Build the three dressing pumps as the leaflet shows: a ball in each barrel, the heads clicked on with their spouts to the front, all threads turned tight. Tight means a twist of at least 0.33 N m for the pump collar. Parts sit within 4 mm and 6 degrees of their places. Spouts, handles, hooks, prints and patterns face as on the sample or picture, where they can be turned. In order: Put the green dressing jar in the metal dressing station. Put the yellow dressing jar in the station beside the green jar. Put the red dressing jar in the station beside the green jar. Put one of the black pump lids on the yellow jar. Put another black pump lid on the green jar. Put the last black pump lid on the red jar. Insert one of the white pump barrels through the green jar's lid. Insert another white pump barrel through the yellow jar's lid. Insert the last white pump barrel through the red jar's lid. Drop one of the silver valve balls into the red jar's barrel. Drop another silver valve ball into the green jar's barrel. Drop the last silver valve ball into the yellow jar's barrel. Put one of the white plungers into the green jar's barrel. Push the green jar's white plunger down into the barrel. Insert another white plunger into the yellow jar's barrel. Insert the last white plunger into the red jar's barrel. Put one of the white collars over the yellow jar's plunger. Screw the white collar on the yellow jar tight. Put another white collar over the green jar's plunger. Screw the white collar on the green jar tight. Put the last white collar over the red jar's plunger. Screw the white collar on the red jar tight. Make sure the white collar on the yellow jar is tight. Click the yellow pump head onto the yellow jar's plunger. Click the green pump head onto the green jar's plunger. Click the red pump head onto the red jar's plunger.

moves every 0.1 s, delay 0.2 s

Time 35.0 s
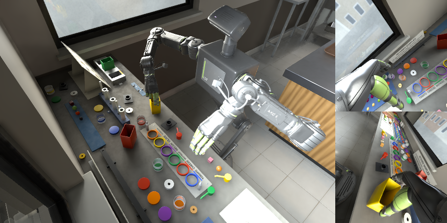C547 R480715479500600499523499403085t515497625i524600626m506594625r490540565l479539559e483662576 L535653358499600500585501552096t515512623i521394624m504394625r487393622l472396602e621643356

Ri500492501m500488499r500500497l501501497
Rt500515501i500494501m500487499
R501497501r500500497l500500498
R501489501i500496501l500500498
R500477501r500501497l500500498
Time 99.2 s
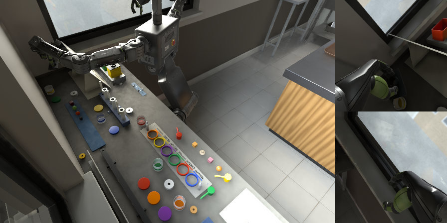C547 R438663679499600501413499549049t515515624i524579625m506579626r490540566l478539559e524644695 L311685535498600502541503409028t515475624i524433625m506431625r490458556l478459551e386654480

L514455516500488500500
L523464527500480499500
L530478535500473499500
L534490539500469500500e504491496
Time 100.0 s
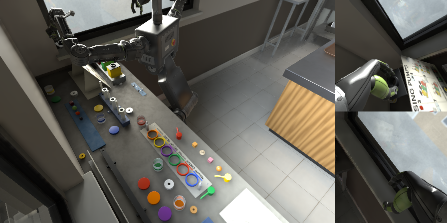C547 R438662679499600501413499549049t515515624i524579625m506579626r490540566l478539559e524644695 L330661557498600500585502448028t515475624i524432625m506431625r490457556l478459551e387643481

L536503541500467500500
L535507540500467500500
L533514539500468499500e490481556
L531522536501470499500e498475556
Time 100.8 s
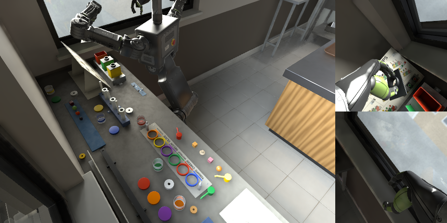C547 R438662679499600501413499549049t515515624i524579625m506579626r490540566l478539559e524644695 L359674590499600499593501538028t515475624i524432625m506431625r490457556l478459551e380625520

L519540520501480500500e503511544
L515540516501484499500e500520537
L509533508500490499500
L504525502
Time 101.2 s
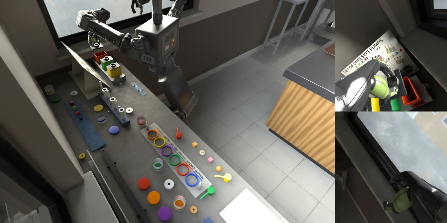C547 R438663679499600501413499549049t515515624i524579625m506579626r490540566l478539559e524644695 L367692601500600499576501564028t515475624i524432625m506431625r490457556l478459551e383624542

L502513499
hold
hold
Lt503481495i499510497m499511496
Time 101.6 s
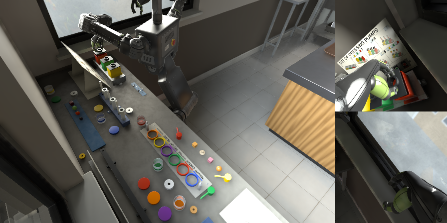C547 R438662679499600501413499549049t515515624i524579625m506579626r490540566l478539559e524644695 L369702602500600499572500569028t515475624i524432625m506431625r490457556l478459551e382630548

hold
hold
L499499498
L499499497
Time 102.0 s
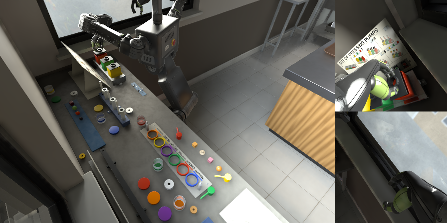C547 R438662679499600501413499549049t515515624i524579625m506579626r490540566l478539559e524644695 L369702602501600499573500569028t517475624i524433625m506432625r490457556l478459551e382630548

hold
Lt500480495
hold
hold
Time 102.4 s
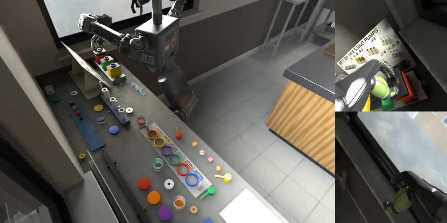C547 R438662679499600501413499549049t515515624i524579625m506579626r490540566l478539559e524644695 L369702602501600499573500569028t517475624i524433625m506432625r490457556l478459551e382630548

L501500499501501503500
L501502499502502506500
L502503499502502506500
L502502498502502505500
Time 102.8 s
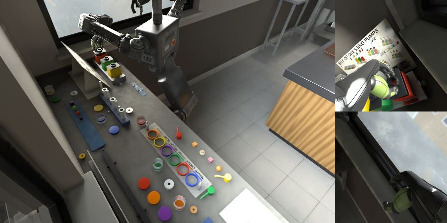C547 R438663679499600501413499549049t515515624i524579625m506579626r490540566l478539559e524644695 L369702602498600500573502568028t516475625i524433625m506432625r490457556l478459551e382630548

L501503498501501504500
L501503498
L503502498
L505500498500500499500
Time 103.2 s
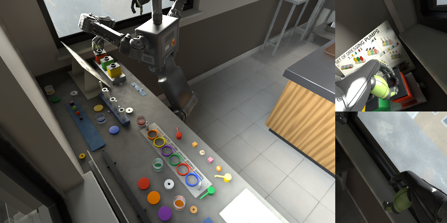C547 R438662679499600501413499549049t515515624i524579625m506579626r490540566l478539559e524644695 L369704602491600502574506567028t516475625i524433625m506432625r490457556l478459551e382630548

L503501499499500497500
L500503499498500494500
L498504499498500494500
L497504499499500495500
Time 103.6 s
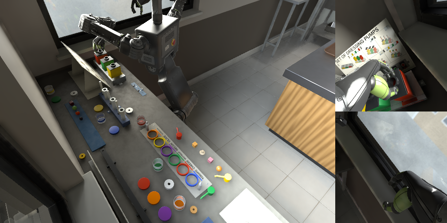C547 R438662679499600501413499549049t515515624i524579625m506579626r490540566l478539559e524644695 L370705602494600501574504567028t516475625i524433625m506432625r490457556l478459551e382631549

L498503499
hold
hold
hold
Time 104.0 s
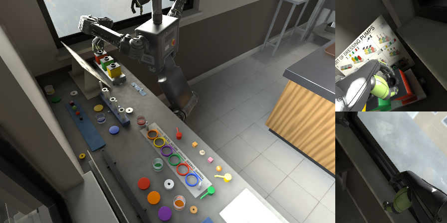C547 R438662679499600501413499549049t515515624i524579625m506579626r490540566l478539559e524644695 L369707602500600499575501567028t516475625i524433625m506432625r490457556l478459551e381633549

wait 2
Lt500490498i499505499m500505499
L500499498t501500500i500501500m500501500
L500497498t500502500i500498500m500498500
L501496498t500504500i500496500m500496500
Lt500509500i500489500m500489500r500501502l500501501
L501498499t499508500r501504503l501502505
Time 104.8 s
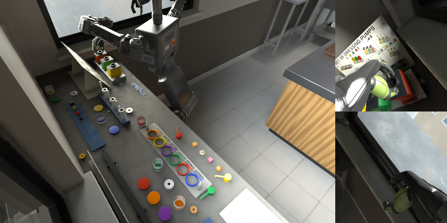C547 R438663679499600501413499549049t515515624i524579625m506579626r490540566l478539559e524644695 L369706602500600499575501567031t516478625i524432625m506431625r490457556l478459551e381633548

Lm500494500r500501505l500501504
Lt499501500m501499500r500501503l500501503
Lr500499505l501501504
Ll501501504
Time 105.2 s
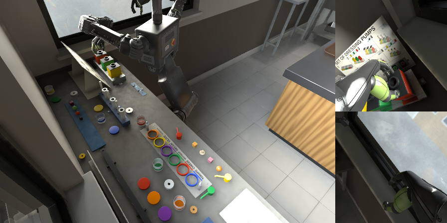C547 R438662679499600501413499549049t515515624i524579625m506579626r490540566l478539559e524644695 L369706602500600499575501567050t515486625i524422625m506421625r490460559l478460554e381632548

Lr500499503
Lr500500502
Ll500500501
L501499498
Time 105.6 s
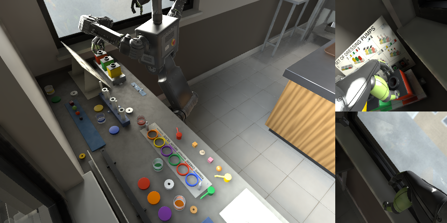C547 R438662679499600501413499549049t515515624i524579625m506579626r490540566l478539559e524644695 L369706602500600499575501567049t515486625i524421625m507421625r490459564l479461559e381632548

Lr500501501
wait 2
R494503494500495500500 L501490499
R486508489500488500500 L500478498e504487498
R477514483500481500500 L499466496500502500500e507478494
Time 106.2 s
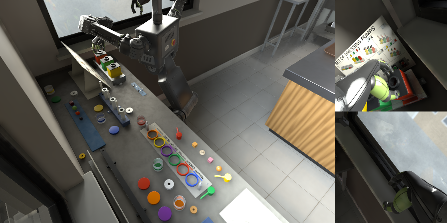C547 R438663679499600501413499549049t515515624i524579625m506579626r490540566l478539559e524644695 L369705602500600499575501567049t515486625i524421625m507421625r490460566l478461560e381632548

R470518478499476500500 L499457494500504500500i500499500m500499500e512467490
R466520476499473500500 L498453487500508499500e511466479
R467519477499473500500 L495453479500512499500t500501499
R474515481499479501500 L494457472500516500500
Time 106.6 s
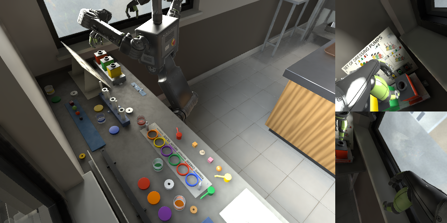C547 R426670672500600500402500520049t515515624i524579625m506579626r490540566l478539559e518644697 L369690601499600499578501563050t515486625i524421625m507421625r490460566l478461560e384623545

R482510486500486501500 L493460468500519500500t500501500i500499500m500499500
R492505492500493501500 L493461466500521499500
L493463465500522499500t500501500i500498500m500499500
L492468462500525500500m500499500e509503439
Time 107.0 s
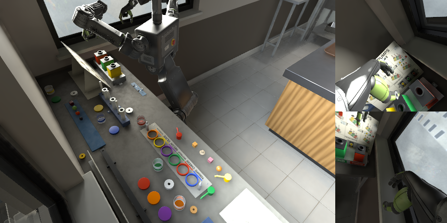C547 R416676665500600499400500492049t515515624i524579625m506579626r490540566l478539559e508644698 L366671589500600499591500541052t515487624i524420625m507420625r490460566l478461560e386613526

R501499499500500500500 L491475457500527500500t500502500m500498500e511513435
L490482453500529499500e512525433
L489487452500531499500t500502500i500498500m500498500e514534435
R500498499 L488490452500531500500e516539442
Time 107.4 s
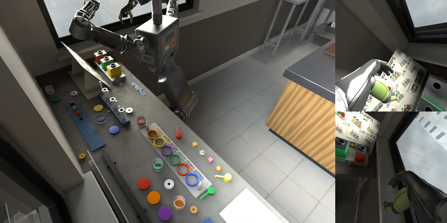C547 R416676665499600499400499491049t515515624i524579625m506579626r490540566l478539559e508645698 L362659572500600500600500503055t515488624i524419625m507418625r490460566l478461560e390615499

L489491454500529500500e517538453
L493492464500523500500
L496494476500516500500
L498497489499509500500
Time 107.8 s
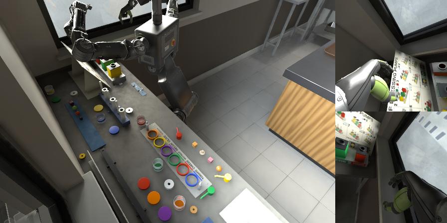C547 R416676664499600499400499491049t515515624i524579625m506579626r490540566l478539559e508645698 L356654551500600500592500460058t515489624i524417625m507417625r490460566l478461560e397631474

L500499497
hold
hold
hold
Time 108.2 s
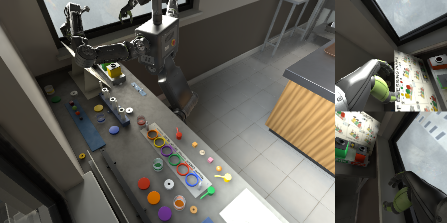C547 R416676665499600499400499491049t515515624i524579625m506579626r490540566l478539559e508645698 L355654547500600500587500450058t515489624i524417625m507417625r490460566l478461560e399636469

hold
L502499500
L502499501
hold
hold
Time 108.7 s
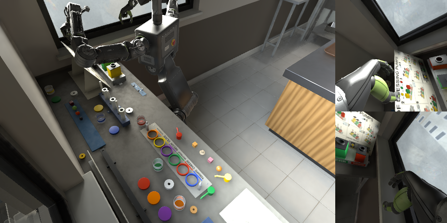C547 R416676665499600499400499491049t515515624i524579625m506579626r490540566l478539559e508645698 L355654547500600500587500450058t515489624i524417625m507417625r490460566l478461560e399636469

hold
B499501502
B496502508
B490504517
B485506526
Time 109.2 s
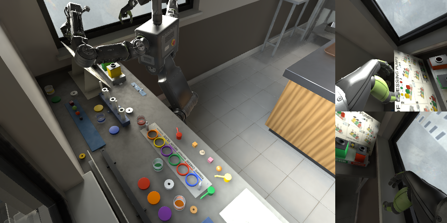C547 R416676664499600499400499491049t515515624i524579625m506579626r490540566l478539559e508645698 L356654547500600499587500450058t515489624i524417625m507417625r490460566l478461560e399636468

B480508535
R503497496 B476509543
B472511551
B468512557
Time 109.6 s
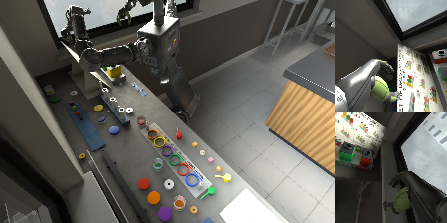C547 R413676654499600499401499484049t515515624i524579625m506579626r490540566l478539559e503645694 L361653532500600499590499457058t515489624i524417625m507417625r490460566l478461560e411636457

L501499500 B464513563
B461514568
B459515573
B457515577
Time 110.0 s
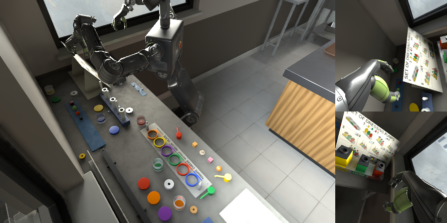C547 R409676628500600499406499467049t515515624i524579625m506579626r490540566l478539559e490645683 L379654500501600500596499473058t515489624i524417625m507417625r490460566l478461560e441636434

B455516579
B455516580
B455516581
B455516580
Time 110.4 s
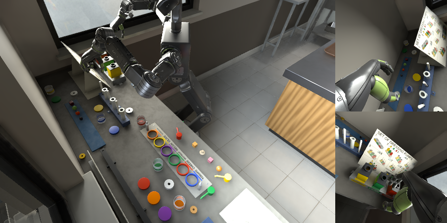C547 R410676594500600499416499446049t515515624i524579625m506579626r490540566l478539559e477645666 L411653462500600500600500496058t515489624i524417625m507417625r490460566l478461560e487636413

B455516579
B457515576
B459514572
B462514568
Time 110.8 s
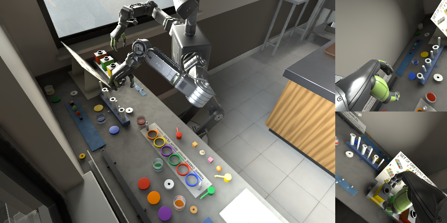C547 R421676559500600499432499427049t515515624i524579625m506579626r490540566l478539559e468645645 L454654431500600500598500521058t515489624i524417625m507417625r490460566l478461560e539636402

B465513563
B468512556
B472510549
B477509541
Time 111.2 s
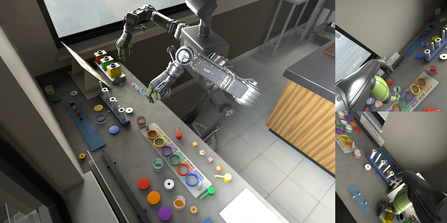C547 R437676532500600499448499414049t515515624i524579625m506579626r490540566l478539559e464645626 L496653414500600500591500541058t515489624i524417625m507417625r490460566l478461560e585636403

B482507533
B486506525
R498500501 B491504517
hold
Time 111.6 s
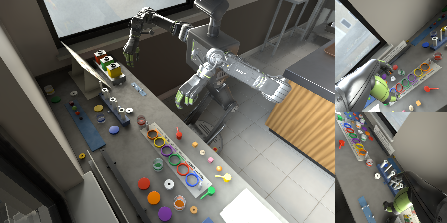C547 R449676517500600499460499408049t515515624i524579625m506579626r490540566l478539559e464645614 L523653408500600500585500552058t515489624i524417625m507417625r490460566l478461560e612636409

hold
hold
hold
hold
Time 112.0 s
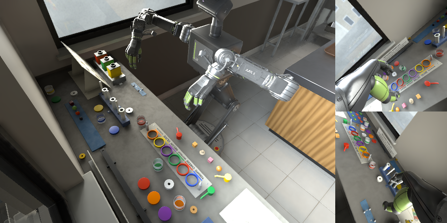C547 R452676514500600499463499407049t515515624i524579625m506579626r490540566l478539559e464645611 L530653407500600500584500555058t515489624i524417625m507417625r490460566l478461560e619636410

hold
hold
hold
hold
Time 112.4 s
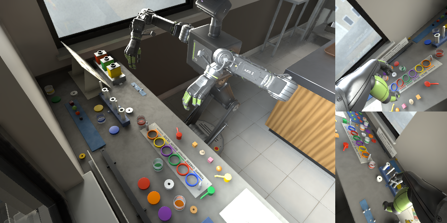C547 R452676514500600499463499407049t515515624i524579625m506579626r490540566l478539559e464645611 L529653407501600500584500555058t515489624i524417625m507417625r490460566l478461560e619636410

R498502492500499500500
R495505482500497500500
R492509469500495500500
R489511459500494500500
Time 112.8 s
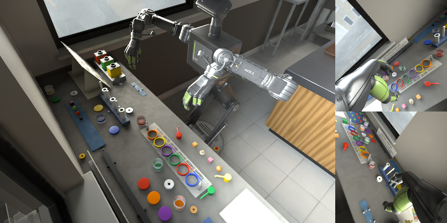C547 R451676512500600499463499407049t515515624i524579625m506579626r490540566l478539559e463645610 L529653407501600500584500555058t515489624i524417625m507417625r490460566l478461560e619636410

R488513455500493501500
R488513454499493501500
R488513454499493501500e491502454
R488513454499492501500e494503453
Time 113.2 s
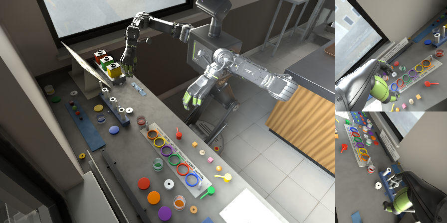C547 R446681496501600500472500404049t515515624i524579625m506579626r490540566l478539559e457645594 L529653407501600500584500555058t515489624i524417625m507417625r490460566l478461560e619636410

R487512453499492500500
R487513454499493500500
R487512454499493501500
R487513455499493501500
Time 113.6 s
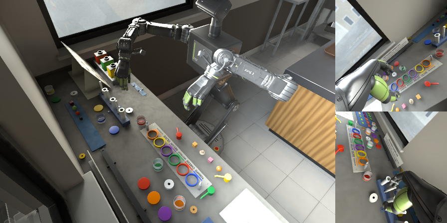C547 R440688475501600499483500401049t515515624i524579625m506579626r490540566l478539559e454647573 L529654407501600500584500555058t515489624i524417625m507417625r490460566l478461560e619636410

R490519462500494501500
R493525472500496501500
R495524485499498501500
R498520497
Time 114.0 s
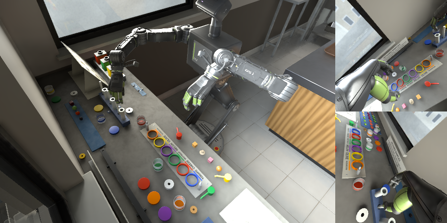C547 R435695455501600500493500400049t515515624i524579625m506579626r490540566l478539559e457653551 L529654407501600500584500555058t515489624i524417625m507417625r490460566l478461560e619636410

R500511502
hold
hold
hold
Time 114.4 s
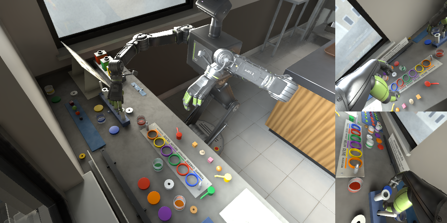C547 R434704451500600499495499400049t515515624i524579625m506579626r490540566l478539559e458658546 L529653407501600500584500555058t515489624i524417625m507417625r490460566l478461560e619636410

hold
hold
R499499502
hold
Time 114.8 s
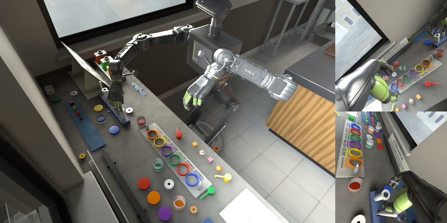C547 R434704451500600499495499400049t515515624i524579625m506579626r490540566l478539559e458658546 L529653407500600500584500555058t515489624i524417625m507417625r490460566l478461560e619636410

R500499502
hold
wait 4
R501506503500499500500e500500498
R502514503
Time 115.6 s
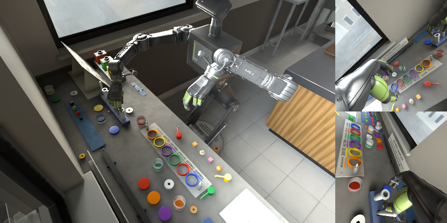C547 R433704451500600499495499400049t515515624i524579625m506579626r490540566l478539559e458658546 L529653407501600500584500555058t515489624i524417625m507417625r490460566l478461560e619636410

R502517502
R501516502t500505500i500495500m500495500
R501511502
R501505502t500505500i500495500m500495500
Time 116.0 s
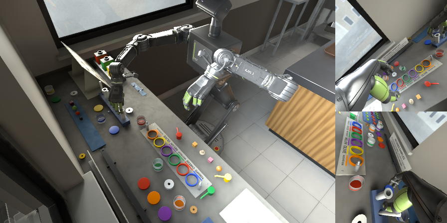C547 R434709451500600499496499400049t515515624i524579625m506579626r490540566l478539559e458660547 L529653407500600500584500555058t515489624i524417625m507417625r490460566l478461560e619636410

R500502502t500504500i500495500m500495500
Rt500504500i500495500m500495500
Rt500504500i500495500m500494500
Rt500504500i500495500m500494500
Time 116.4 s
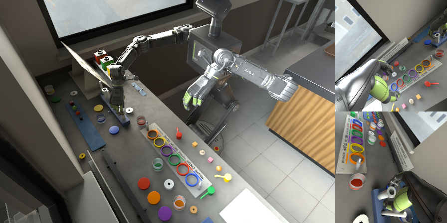C547 R433713451500600499496499400037t515520624i524573625m506572626r490540566l478539559e458662547 L529654407501600500584500555058t515489624i524417625m507417625r490460566l478461560e619636410

Rt500504500i500495500m500494500
Rt500504500i500495500m500494500
Rt500505500i500495500m500494500
Rt500502500i500495500m500499500
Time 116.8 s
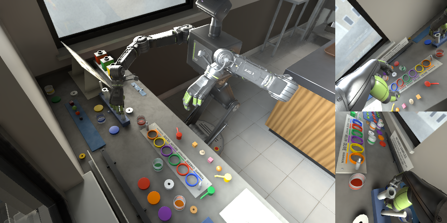C547 R433713451500600499496499400026t515525624i524566625m506565626r490540566l478539559e458662547 L529653407500600500584500555058t515489624i524417625m507417625r490460566l478461560e619636410

Rt499500500i500495500m500500499
Rt500505499i500498499m500496498
R501497502t500510498i499498499m500494498r500501498l501500498
R501488502t501511497r500500497
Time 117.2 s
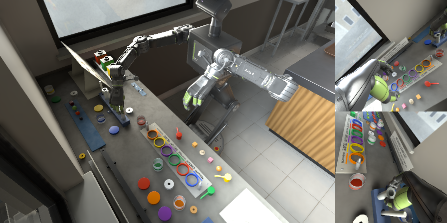C547 R433713451500600499496499400022t515526625i524562626m506563626r490540566l478539559e458662547 L529653407500600500584500555058t515489624i524417625m507417625r490460566l478461560e619636410

R500477502i499496499l501501497
R500463502m500494498r500500497
R501451502r500500497l500500498
R501446501l500500498e504472496
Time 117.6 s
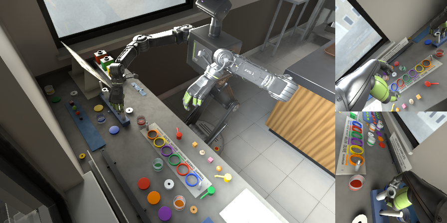C547 R433708451500600499496499400019t515529624i524563626m506562626r491540564l479539557e458660547 L529654407501600500584500555058t515489624i524417625m507417625r490460566l478461560e619636410

R500446502r500500497l500500498e505472493
R497449508500501500500e504474499
R494455517500503500500r499500497l500501498
R489472533500505500500
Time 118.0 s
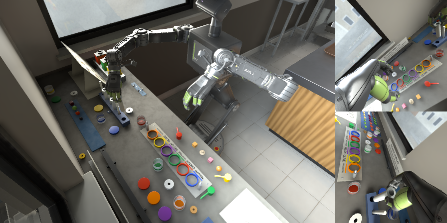C547 R433686451500600499496499400018t515529624i524562626m506562626r491540560l479540554e459649546 L529653407500600500584500555058t515489624i524417625m507417625r490460566l478461560e619636410

R484489547500507500500
R481498553500508499500i499495498r500501499l500501498 L500498503
R481499552500508499500t501510498i499494498m500493497e494500545
R482500550500507500500r500502499
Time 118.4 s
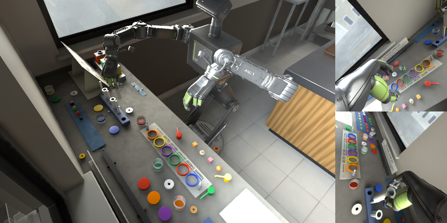C547 R429674464499600499489499401018t515529624i524562626m506562626r490540558l478541552e456643557 L529654407500600500584500555058t515489624i524417625m507417625r490460566l478461560e619636410

R483499550500507500500
R482499551501508500500
R482499551501508500500r500502499
R482500551500508500500e505502536
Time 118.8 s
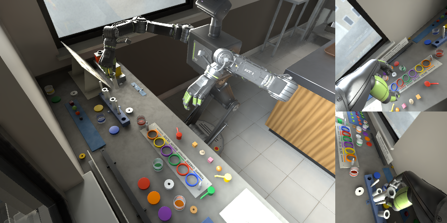C547 R421674486500600499477499403018t516528624i524562625m507561626r490542557l478542551e455644578 L529653407501600500584500555058t515489624i524417625m507417625r490460566l478461560e619636410

R481500551500508500500e507503535
R482500551500508500500e508503532
R482501550500508500500e509504530
R482501550500507500500e509505527
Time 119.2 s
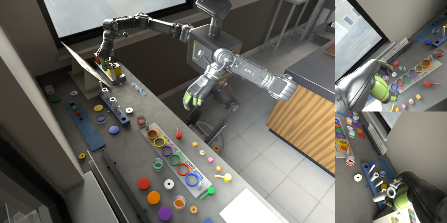C547 R412674509499600499465499406018t516528624i524562625m507561626r490543556l478542551e457645594 L529653407500600500584500555058t515489624i524417625m507417625r490460566l478461560e619636410

R482500550501507500500e511504526
R482501550501508500500
R482500550500508500500
R482500550500508500500
